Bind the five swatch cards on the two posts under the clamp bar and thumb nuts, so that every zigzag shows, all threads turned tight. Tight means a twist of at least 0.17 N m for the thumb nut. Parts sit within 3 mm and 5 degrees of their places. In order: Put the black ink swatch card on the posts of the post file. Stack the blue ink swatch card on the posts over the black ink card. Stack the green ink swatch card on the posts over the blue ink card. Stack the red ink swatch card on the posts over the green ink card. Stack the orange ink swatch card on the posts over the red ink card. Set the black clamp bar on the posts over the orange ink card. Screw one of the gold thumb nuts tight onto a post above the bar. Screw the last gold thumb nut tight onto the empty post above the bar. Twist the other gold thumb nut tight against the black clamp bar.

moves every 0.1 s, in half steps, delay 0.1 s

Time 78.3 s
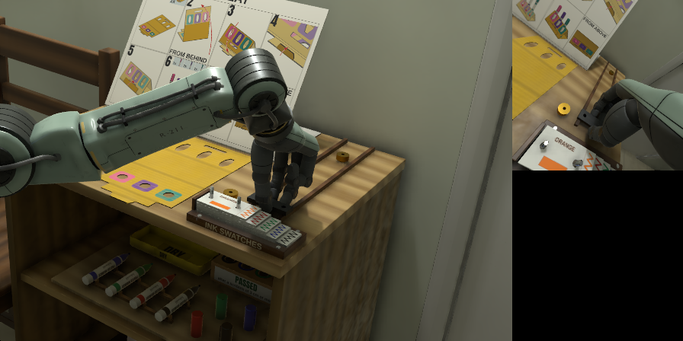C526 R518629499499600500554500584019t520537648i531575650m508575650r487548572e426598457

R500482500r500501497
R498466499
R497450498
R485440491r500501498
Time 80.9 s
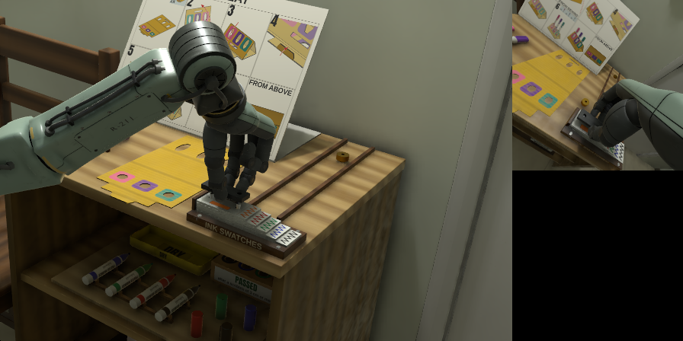C526 R500619487499600501551500586019t520537648i531575650m508575650r487551567e414602453

R500510500
R500510500
R500508500
hold
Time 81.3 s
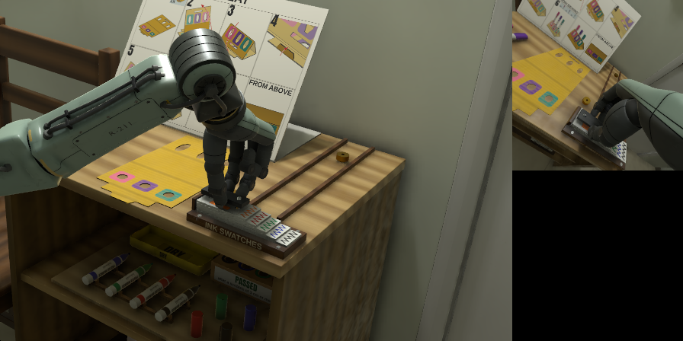C526 R500621487499600501551500586019t520537648i531575650m508575650r487551567e413603453

R500502500
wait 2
Rt500507498i500496499m500496499
Rt501500500i500499500m500499500
Rt500499500i500501500m500501500
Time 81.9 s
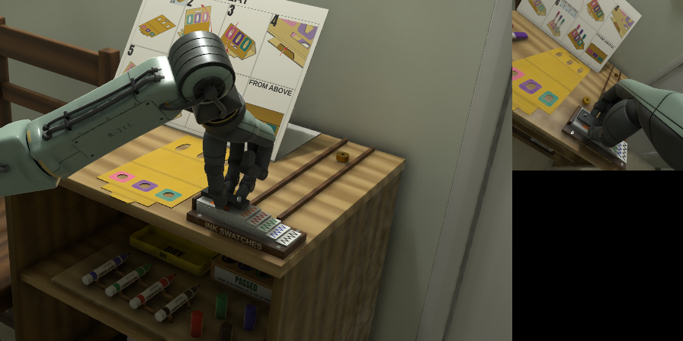C526 R500622487499600501552500586020t519536648i531575650m508575650r487551567e413603453

hold
Rt500500499i500502500m500502500
Ri500502500m500502500
Rt500496500i500507500m500506500r500500501
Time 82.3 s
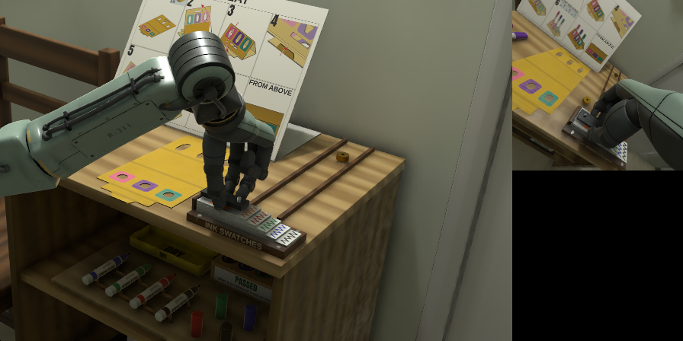C526 R500622487499600501552500586023t520534648i531575650m508576650r487551567e413603453

Rt500494500i500509500m500508500r500498505
Rt500495500i500509500m500509500r500499506
Rt500498500i500503500r500499506
R500492500i500499500m500502500r500499506
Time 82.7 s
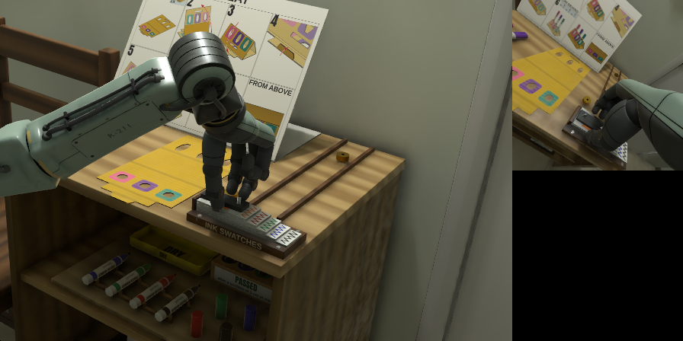C526 R500622487499600501552500586037t520529648i531585650m508584649r487550573e413603453

R500476500m500498500r500499506
R507460507r500499504
R514448518t500501500r500499502
R530448540500498500500
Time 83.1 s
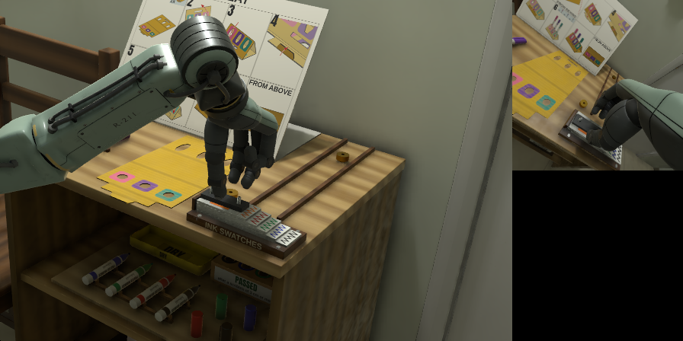C526 R501616488499600501552500586035t520529648i531583650m508584649r487549579e415602453

R549458561500496500500r500500501
R560472577500496500500
R565486585500496500500
R567494586500496500500
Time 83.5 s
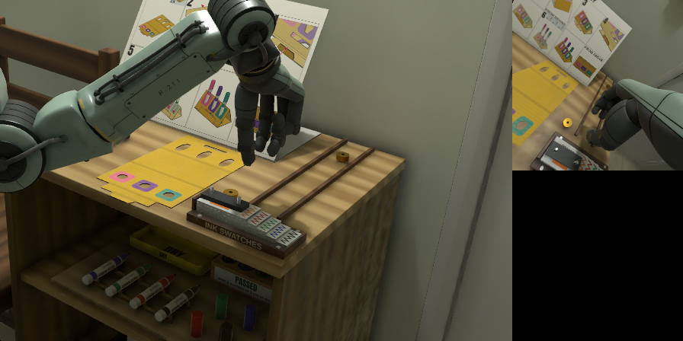C526 R512608502499600500549500587035t520530648i531583650m508583649r487549580e429596459

R567496586501496498500
R568496587502496497500
R568496587502496497500
R567496586499496497500
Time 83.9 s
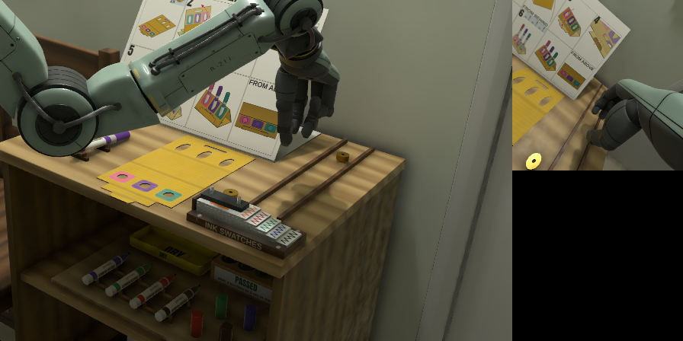C526 R527607521498600500546501589034t520530648i531583650m508583649r487549580e442587468

R566496583499496497500
R562496578502496497500
R556496570502496497500
R552496565
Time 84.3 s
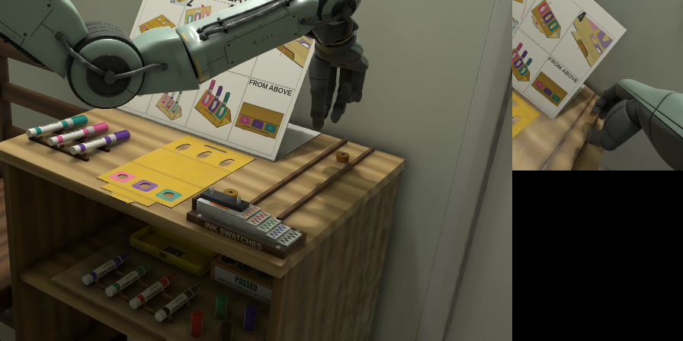C526 R541606539498600500543501590034t520530648i531583650m508583649r487549580e455573478

R546498559502498497500
R540500549502498497500
R532500539
R526498530
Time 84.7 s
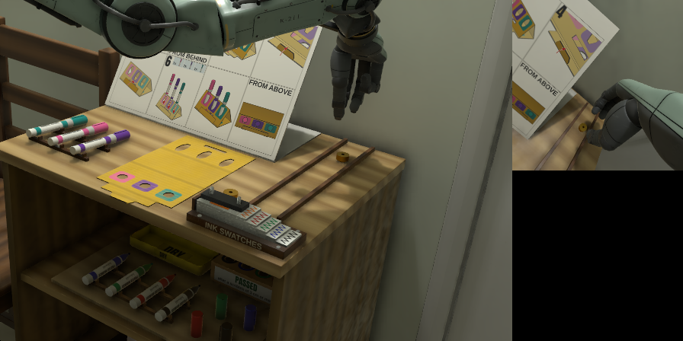C526 R550605551499600500541501591034t520530648i531583650m508583649r487549580e464557486

R516500517
R506500506
hold
hold
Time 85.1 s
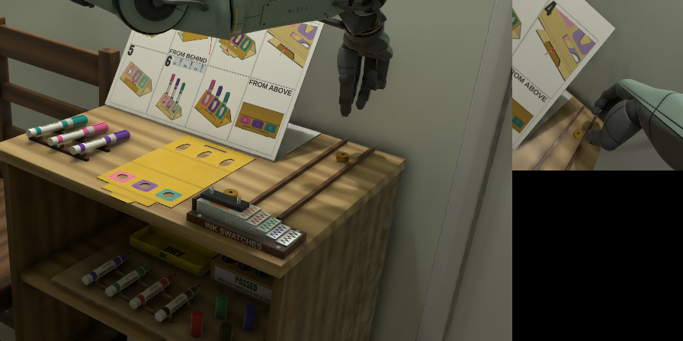C526 R553605555499600500541500591034t520530648i531583650m508583649r487549580e467549489

R501502498500498500500
R500506500
R500518500e500518500
R500536500e498540499
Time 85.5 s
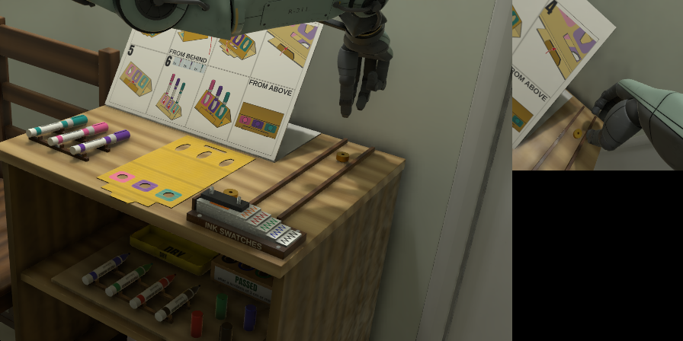C526 R553606555500600500541500591034t520530648i531583650m508583649r487549580e467549489

R500548500e500548500
R502552501e500546500
R500552500e500546500
R498544499e498546499
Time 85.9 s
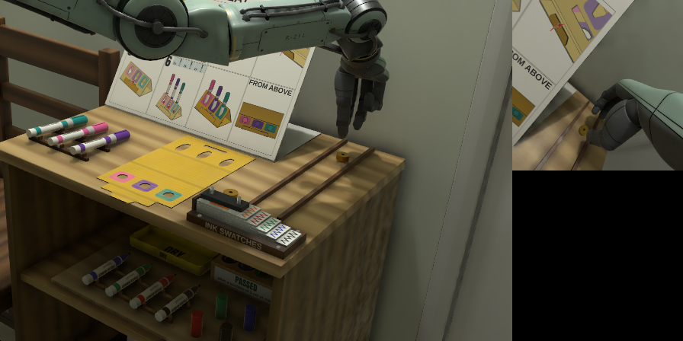C526 R553617555499600500541500591034t520530648i531583650m508583649r487549580e467558489

R500532500e498544499
R500516500e500528500
Re500508500
hold
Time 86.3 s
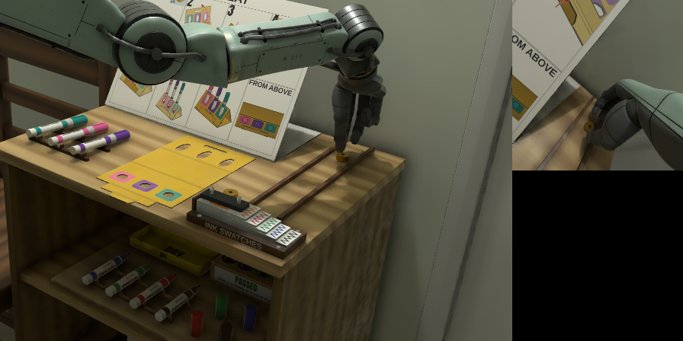C526 R553623555500600500541500591034t520530648i531583650m508583649r487549580e467567489

hold
hold
R501512498
R501524498498500499500
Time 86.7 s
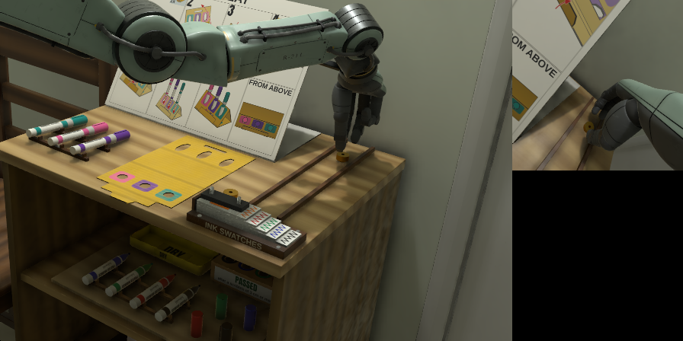C526 R553623555500600500541500591034t520530648i531583650m508583649r487549580e467567489

R501528498
R500528500
R500522500
R500516500
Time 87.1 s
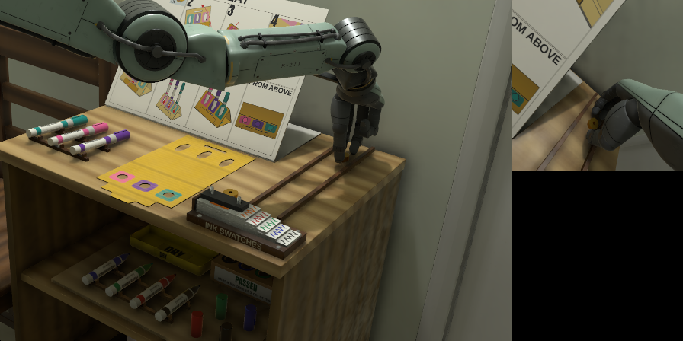C526 R553629554500600500541500591034t520530648i531583650m508583649r487549580e468566489

hold
hold
Rt500502500i500499500m500499500r500500499
Rt500508498i500496499m500496499r500500497
Rt501515497i499493499m500493498r500500496
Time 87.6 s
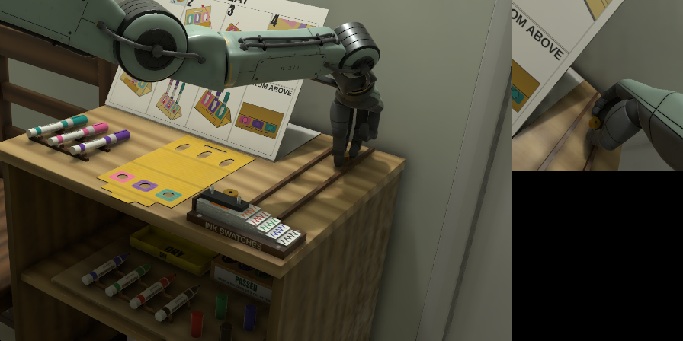C526 R553630554500600500541500591033t520531648i531582650m508583649r487549579e468566489

Rt501517496i499492498m500492498
Rt501513497i499493499m500494498r500500497
Rt501510498i499492499m500495499r500500497
Ri499492498m500495499r500500497
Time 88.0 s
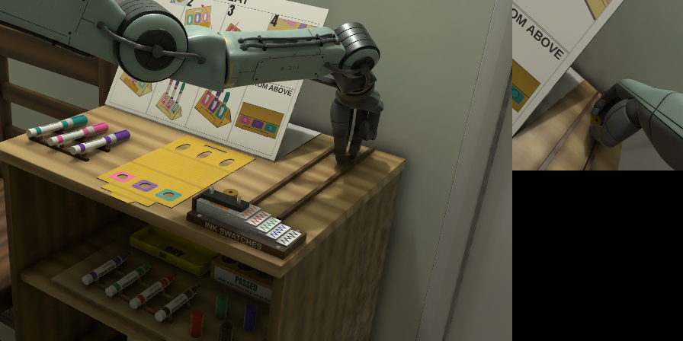C526 R553630554500600500541500591017t520541646i530578649m508577648r487549575e468566489

Rt501508498r500500497
Rt501506499i500494499m500497500r500501497
Rt501507498r500501497
Rt501508498m500497500r500501497
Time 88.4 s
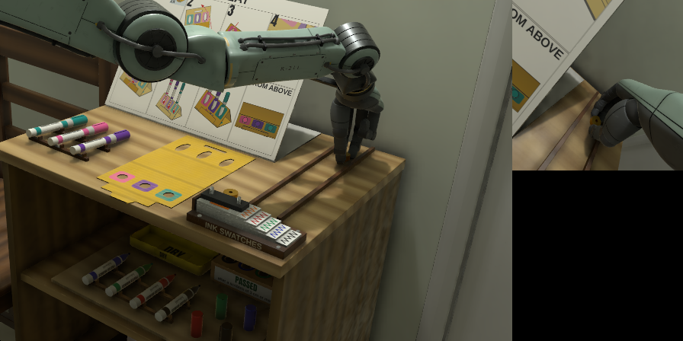C526 R553630554500600500541500591017t519540647i530576649m508576648r487549571e468566489

R500500500t501510498i499494499m500496499r500501497
R500492500e500492500
R500476500e498476499
R500458500t502511497i499492498m500495499r500501499e498464499
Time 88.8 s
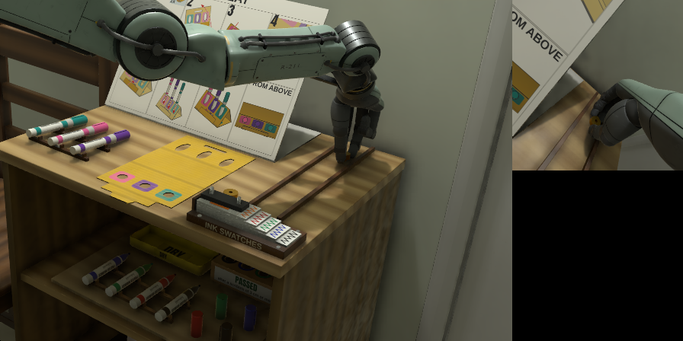C526 R553629554500600500541500591017t519540648i531576650m508575649r487551568e468565489

R500448500e498462499
R498456499e498466499
R500462500e498464499
R500466500e500464500
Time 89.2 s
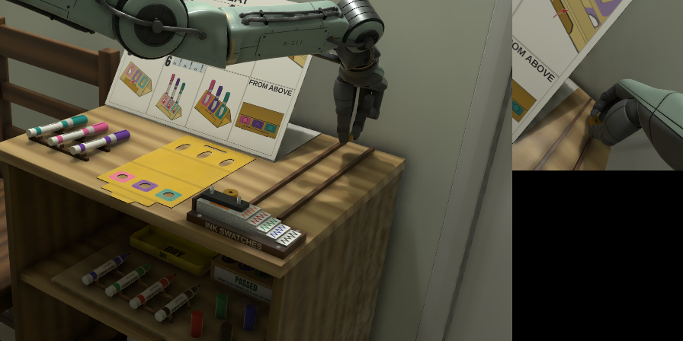C526 R553619554500600500541500591016t520540648i531576650m508575650r487551567e467558489

R500466500e500464500
R500476500e500462500
Re500474500
hold
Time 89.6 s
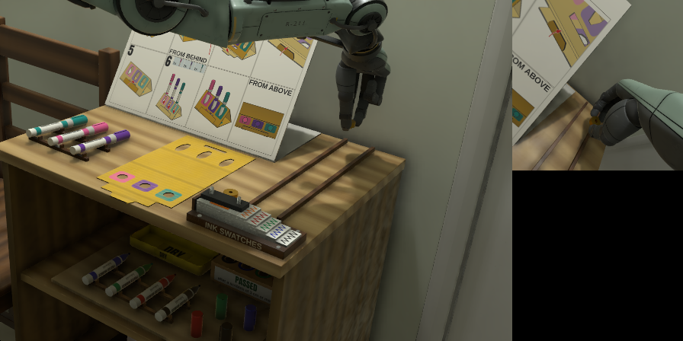C526 R553613554500600500541500591016t520540648i531576650m508575650r487551567e468550489

R500500500
hold
hold
R492500490
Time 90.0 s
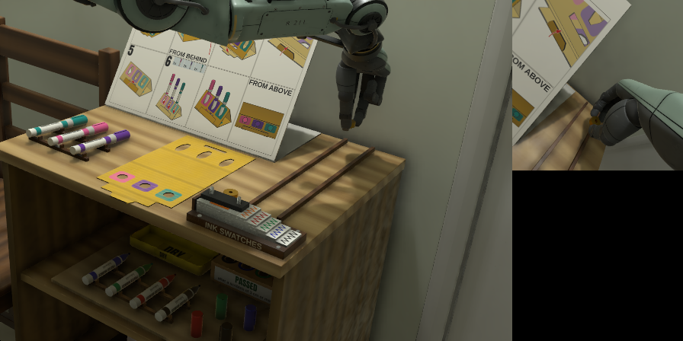C526 R553613554500600500541500591016t520540648i531576650m508575650r487551567e468549489

R483500482
R471500470500498500500t503512497m500494498
R465498462t503515495i498491497m500493497
R456500454500498500500t503517495i498490497m500492497
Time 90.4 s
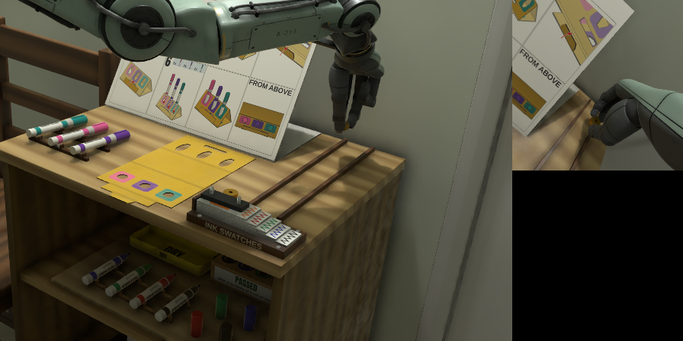C526 R549613549501600500540500592016t520540648i531576650m508575649r487551567e463558486

R451500451499496502500
R446500443499496502500t502517494
R441500435499496502500
R433500430501494503500
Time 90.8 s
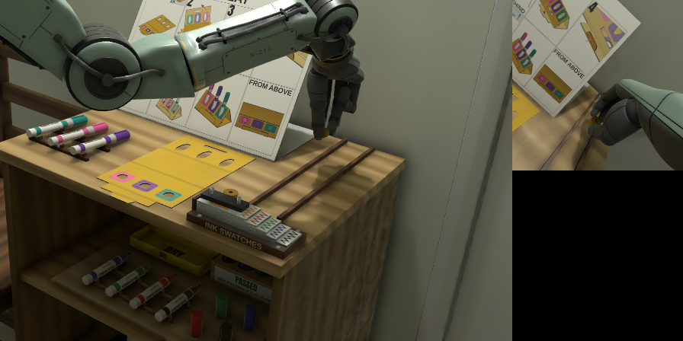C526 R538613538501600500538500592016t521540648i531576650m508574649r487551567e454574479

R432500427501494503500
R432500427499496502500
R432502427498496503500
R432502427498494503500
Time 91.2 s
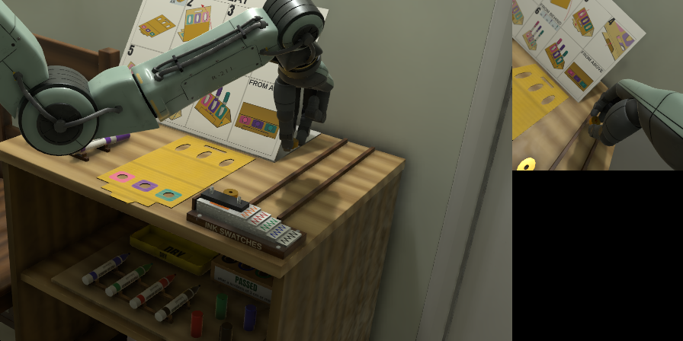C526 R523612522502600500535499594016t521540648i531576650m508574649r487551567e442587469

R433500426499494502500
R433500426499494502500
R432500427
R434502431498496503500
